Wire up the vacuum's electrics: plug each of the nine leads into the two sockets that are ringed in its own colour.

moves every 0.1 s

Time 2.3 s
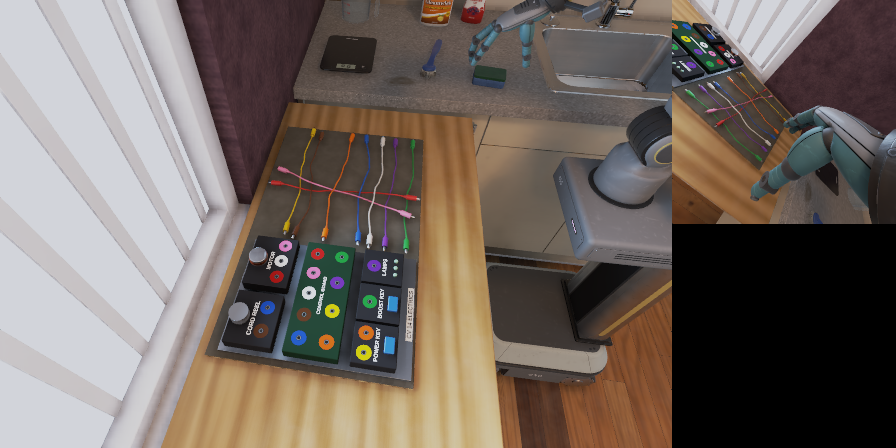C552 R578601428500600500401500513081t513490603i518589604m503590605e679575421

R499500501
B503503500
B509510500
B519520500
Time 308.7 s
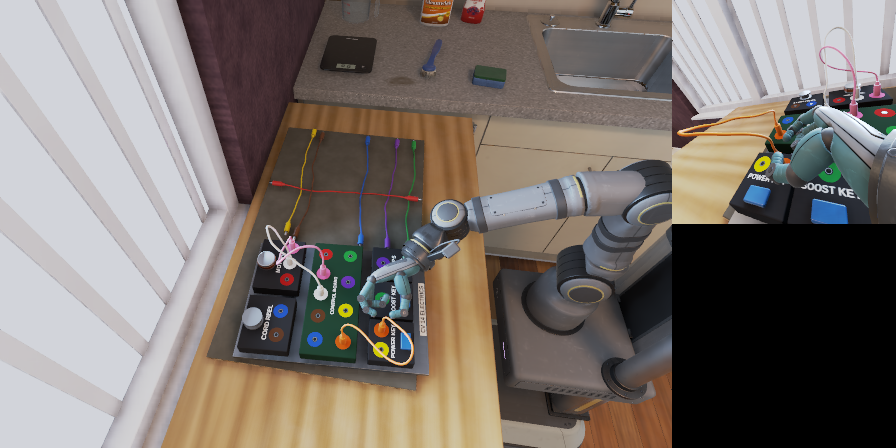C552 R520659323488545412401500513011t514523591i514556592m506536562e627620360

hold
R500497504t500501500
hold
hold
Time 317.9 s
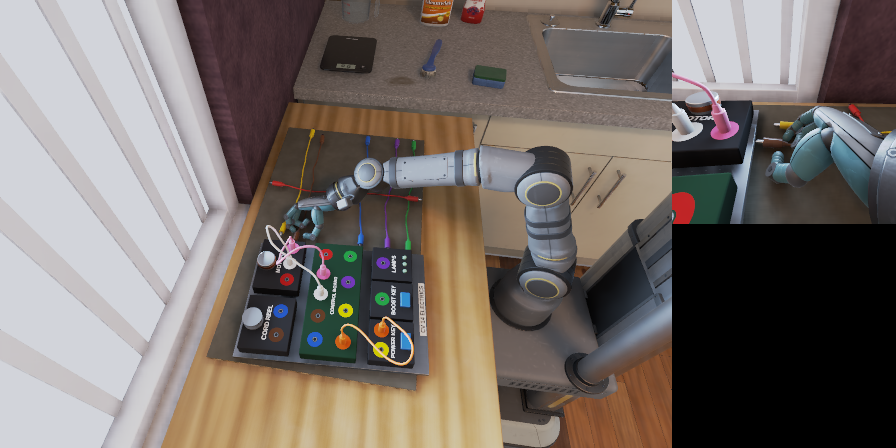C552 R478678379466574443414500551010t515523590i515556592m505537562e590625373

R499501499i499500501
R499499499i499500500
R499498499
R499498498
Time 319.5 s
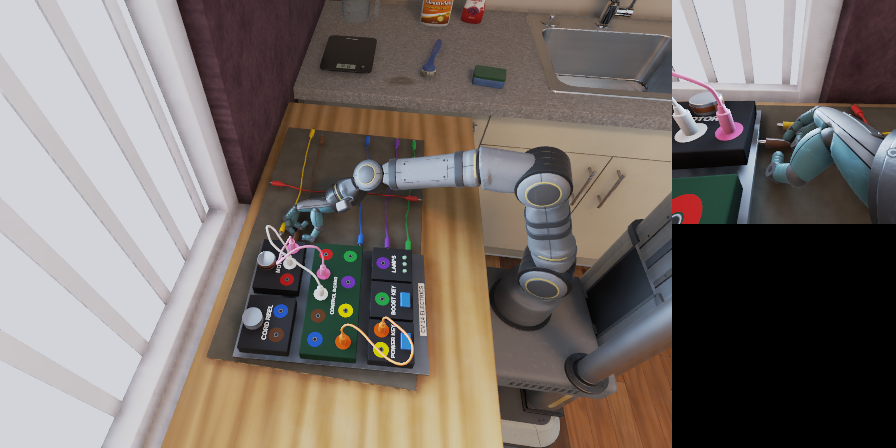C552 R478678378466574443414500551010t515523590i514556592m505537562e590625373

hold
R500501499i500495500m499500500
Ri500501500m499500500
hold
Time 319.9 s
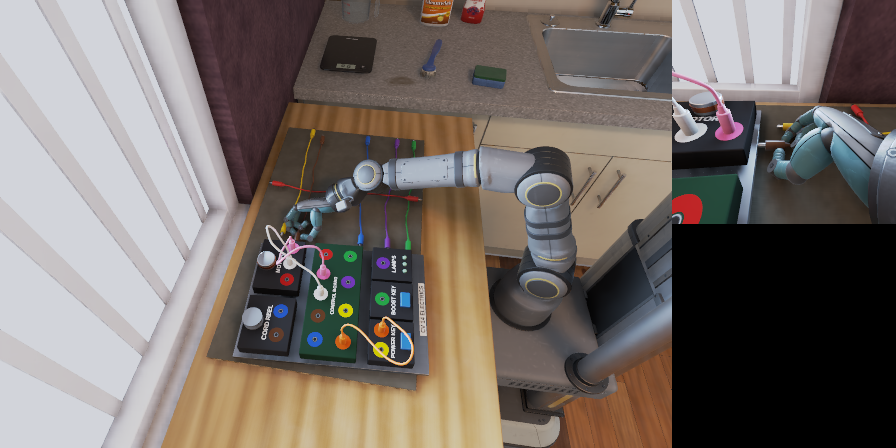C552 R478678378466574443414500551004t515528590i515552592m505537562e590625373

Rt500501500
Rt500501500
Rt500502500
Rt500503500
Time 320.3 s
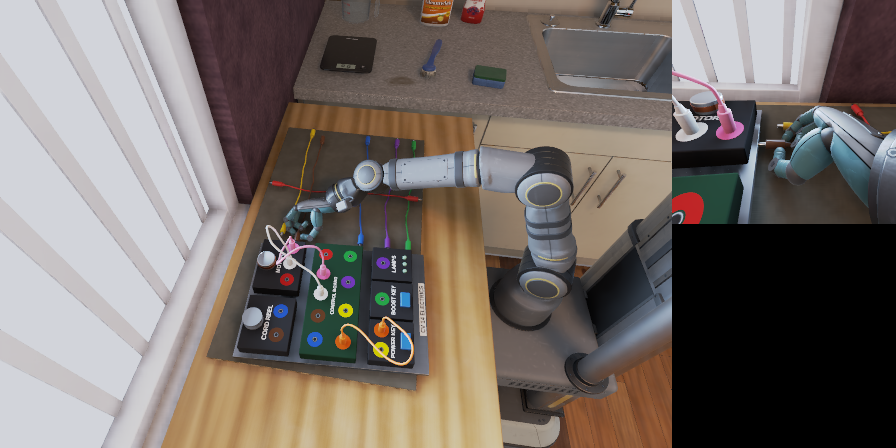C552 R478678378466574443414500551004t515529590i515554592m505537562e590625373

Rt500499500
Rt500503498i500495498m500500499
Rt500508496i501490496m500500497
Rt501511494i502487494
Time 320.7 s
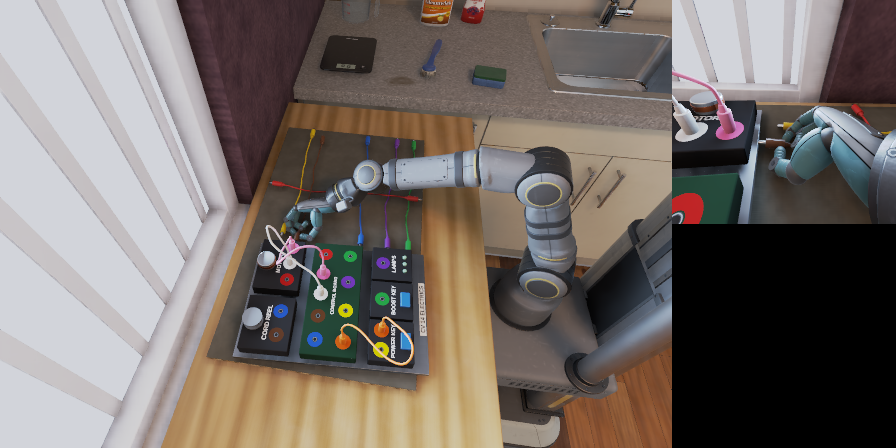C552 R478678378466574443414500551001t515530590i515552591m505537561e590625373

Ri502490495m500500497
R499499501t501505498i501495498m500500497
R499495501t500504499i500497499
R499491500m500500497
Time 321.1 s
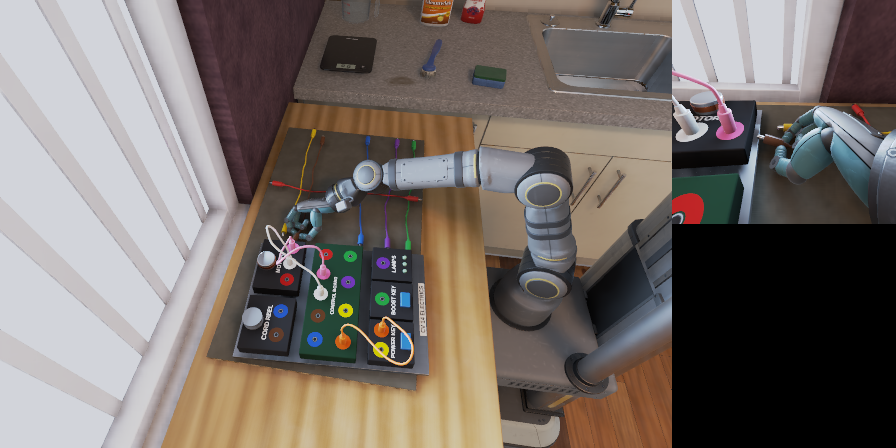C552 R478678378466574442414500551000t515531590i515549590m505537557e590625373

R500485500
R500484500t501505498i501495499m500500498
R500485501i501495498m500500498
R500489501
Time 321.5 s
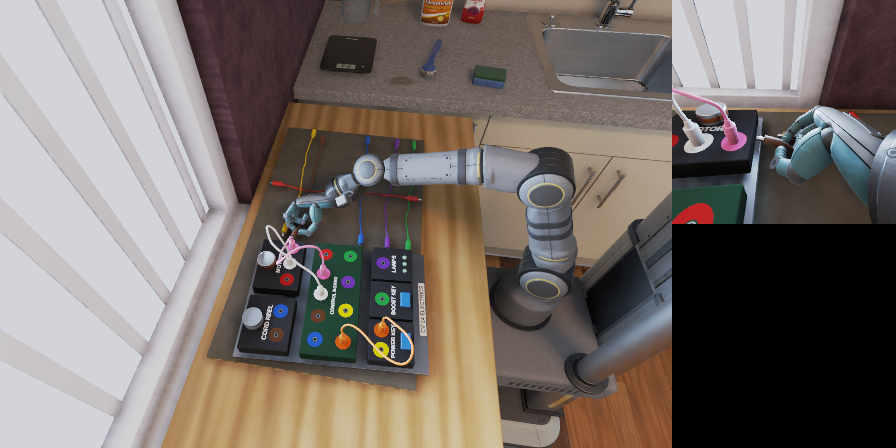C552 R478673378466574443414500551000t515531590i515549591m505537555e591624372

hold
Rm500501498
hold
hold
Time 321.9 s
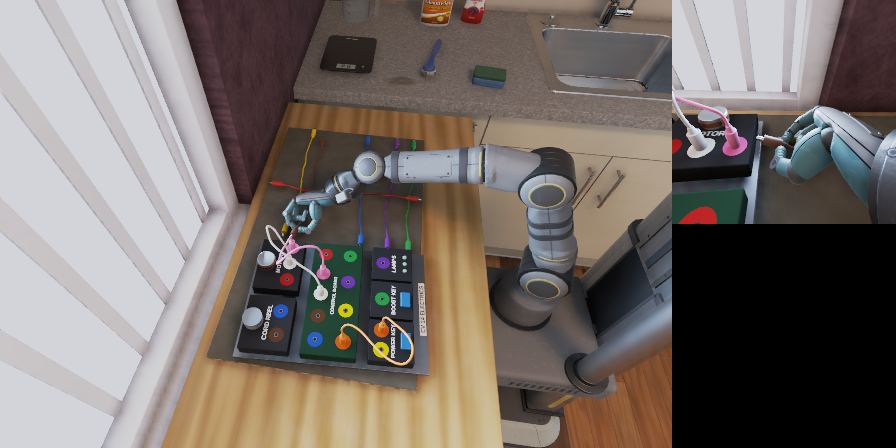C552 R478672378466574443414500551000t515531590i515549591m505538553e591624372

R505500502
R510500504
R514503506
R516507507
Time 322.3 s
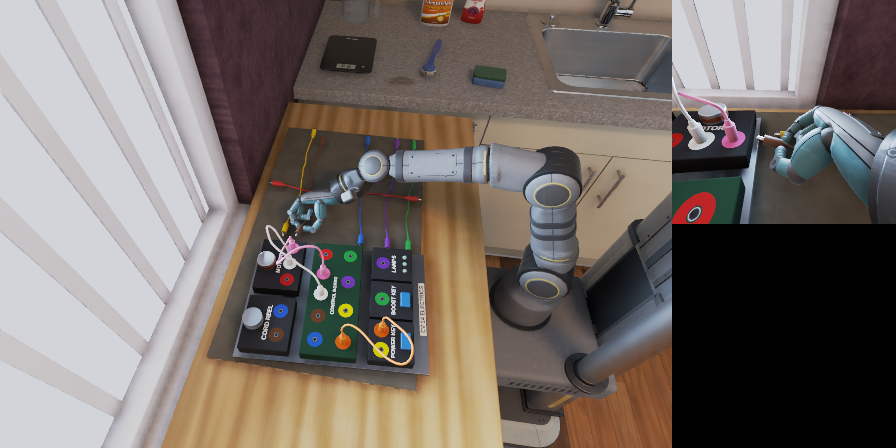C552 R481672379466574442414500551000t515531590i515549591m505538552e593623371

R512511506
R507514504
R502513502
R500511501
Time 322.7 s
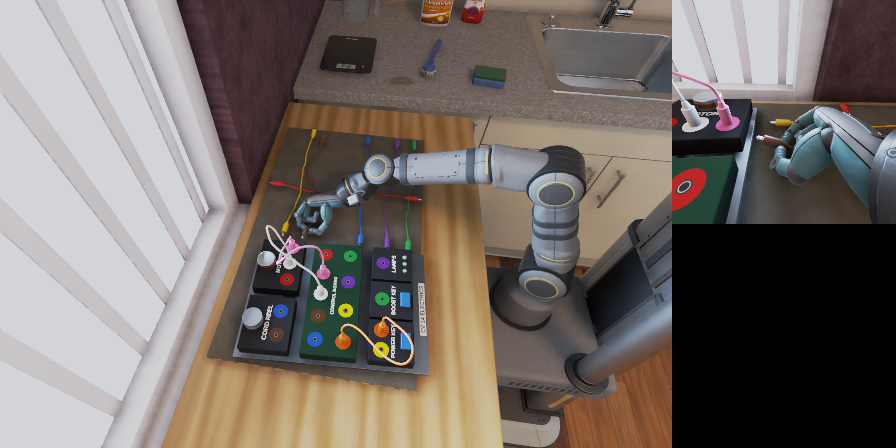C552 R483676380466574442414500551000t515531590i515549591m505538552e595623372

hold
hold
R500501500
R500501500
hold
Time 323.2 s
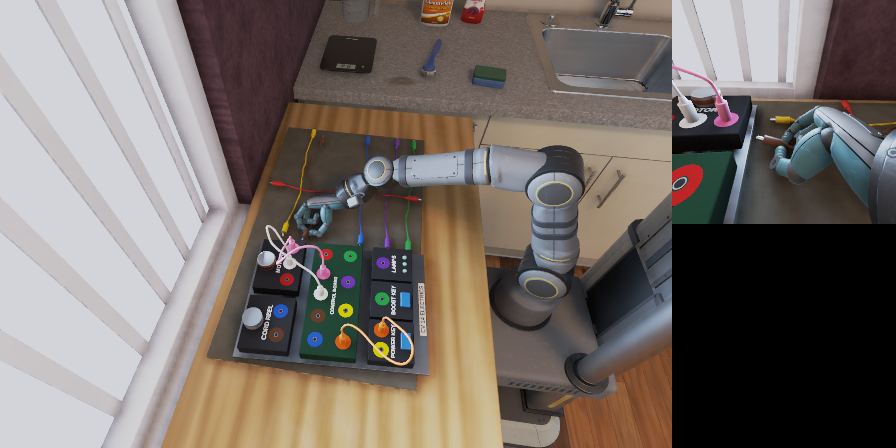C552 R483677380466574443414500551000t515531590i515549591m505538552e594623372

hold
Rt500503499i500498499
Rt501500500i500499500
Rt500499500i500501500
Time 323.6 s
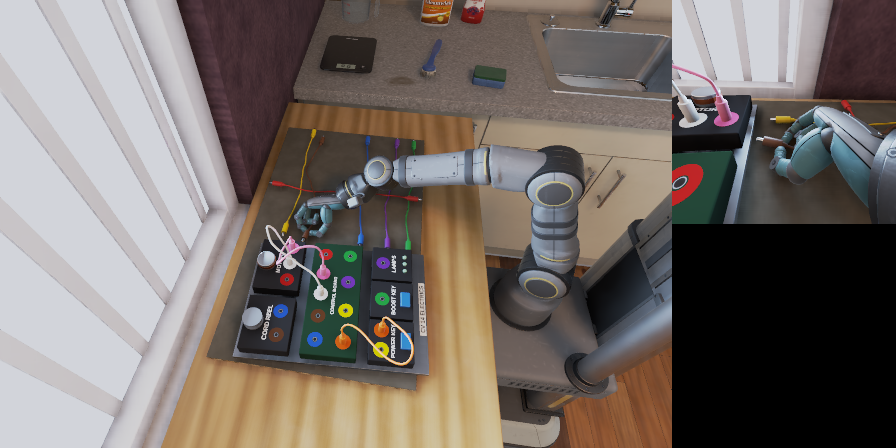C552 R483677380466574443414500551001t515531591i515550591m505538552e594623372

Rt500498500i500502500
Rt500498500i500502500
Rt500497500i500503500
Rt500494500i500504500m500499504
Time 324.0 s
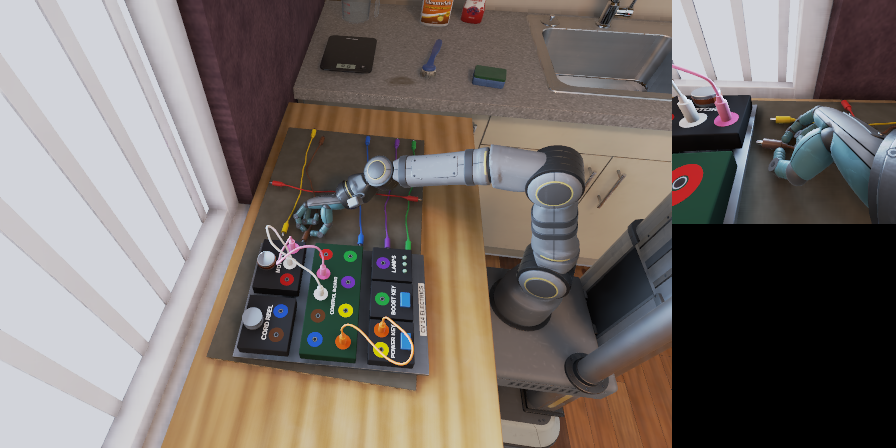C552 R483677380466574442414500551005t515528591i515553591m505538552e594623372

Rm500500505
Rm500500505
Ri499501500m500500505
Rm500500505
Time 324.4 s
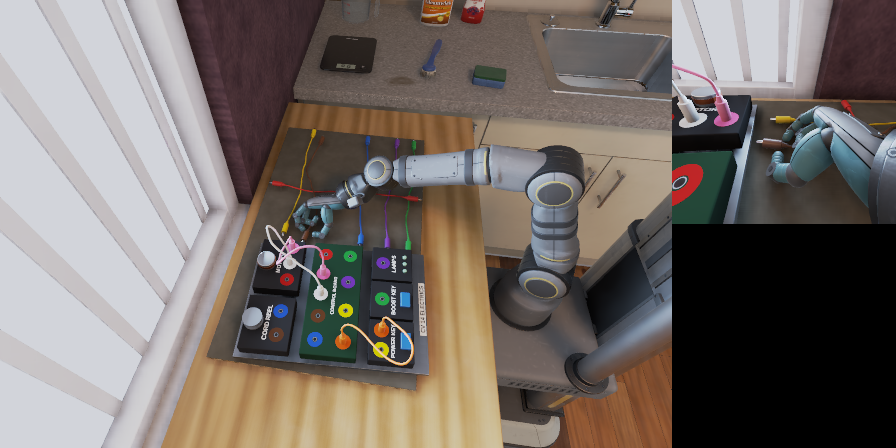C552 R483677380466574442414500551010t515523591i515555591m505537559e594623372

Rm500499504
R500497501m500500502
R501493502m500500501
R502487504m500500501
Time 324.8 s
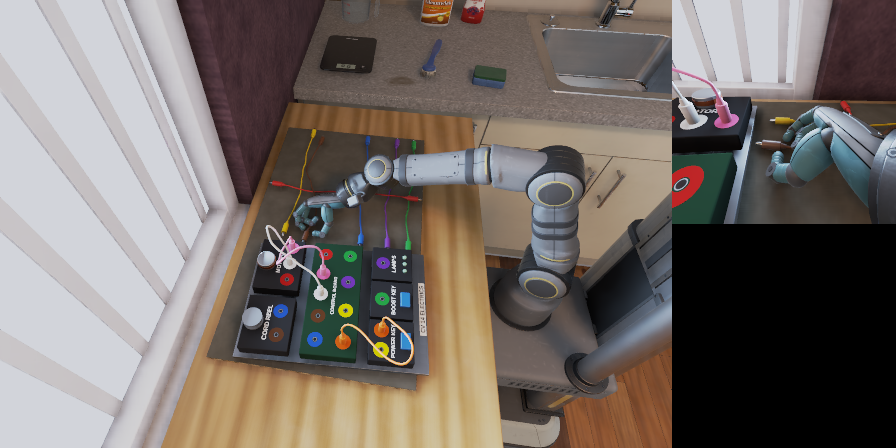C552 R483676380466574442414500551010t515523591i514556591m505537562e595623372

R503482506
R503478507
R504476507
R504477506
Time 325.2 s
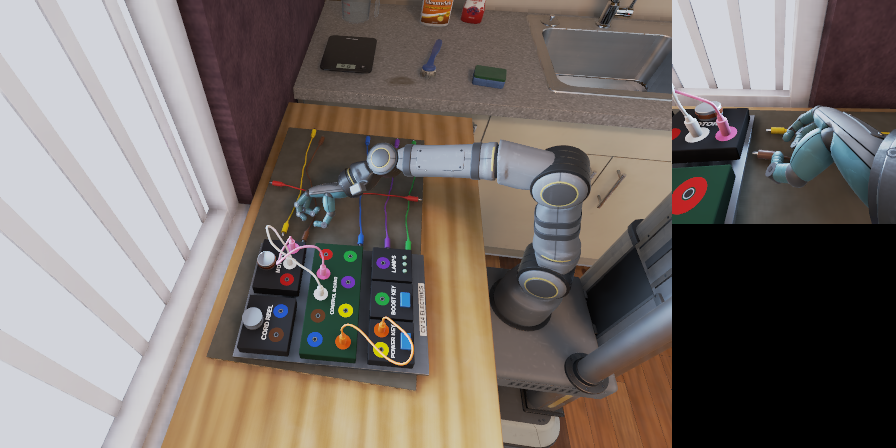C552 R485669382466574442414500551010t515523591i514556591m505536562e596622371

R503481506
R502487504
hold
hold
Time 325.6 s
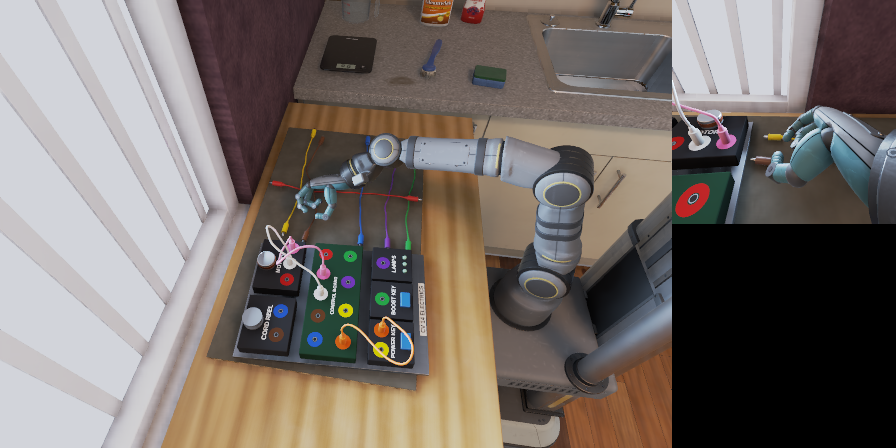C552 R485665384466574443414500551010t515523591i514556591m505536562e597622371

hold
hold
R498503500500496500500
R496507500500491500500
R494513499500485500500
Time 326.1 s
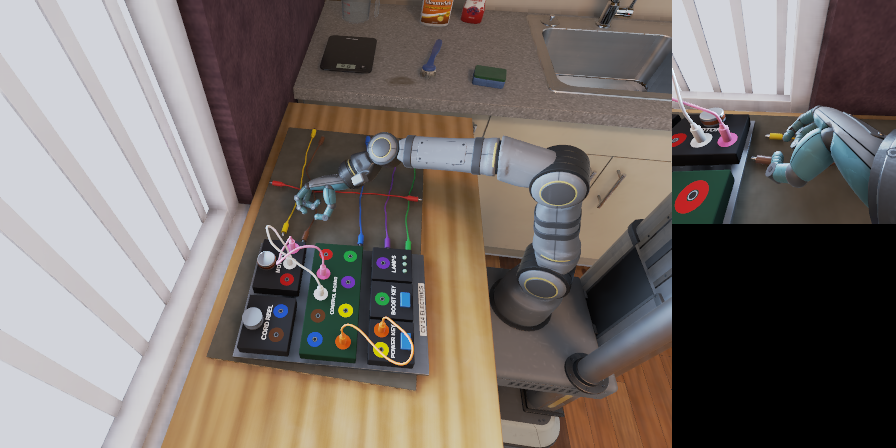C552 R485666383469574441411500546010t515523591i514556591m505536562e596622371

R492516499500481500500
R493515498500482500500
R494512499500485500500
R497507499499491500500
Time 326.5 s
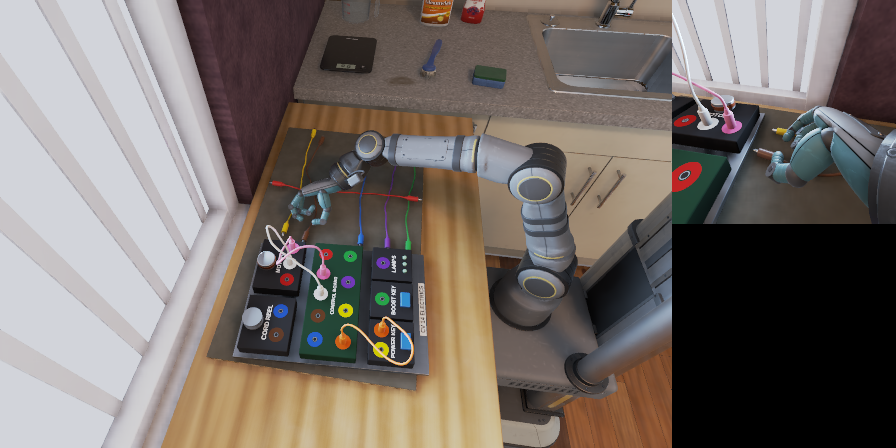C552 R483671383481575436404500528010t515523591i514556591m505536562e590626377

hold
hold
R500500500500499500500
hold
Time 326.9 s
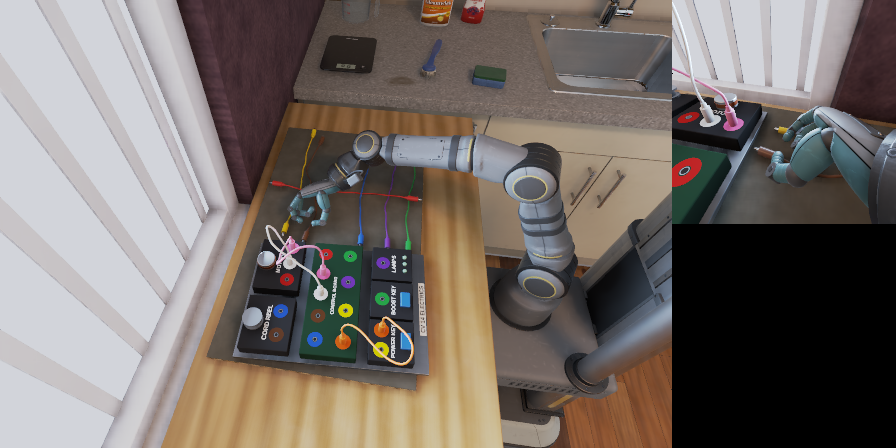C552 R483672382483574435403500526010t515523591i514556591m505536562e588626378

hold
hold
R499503498
R498505494
R497509490
